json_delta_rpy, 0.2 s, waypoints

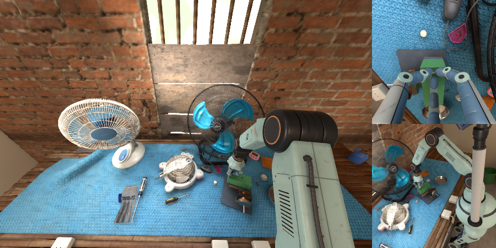R 495 -71 857, 0 0 -100, 63 -77 0, 10, tips 0 -12 147, 11 7 147, -11 6 146. Base. Camera 57 211 1569, 80 1 -60, 1 -100 0

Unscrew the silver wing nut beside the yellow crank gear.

{"arm": {"position": {"x": 0.6, "y": 1.5, "z": -0.1}, "rotation": {"roll": 0.1, "pitch": 0.3, "yaw": 49.2}, "grip": 0.00, "thumb": {"thumb_x": 0.0, "thumb_y": 12.9, "thumb_z": -7.3}, "index": {"index_x": -17.7, "index_y": -10.7, "index_z": -11.1}, "middle": {"middle_x": 16.4, "middle_y": -9.4, "middle_z": -9.8}}, "base": {"forward": -0.8, "left": 0.0, "turn_left": 0.0}}
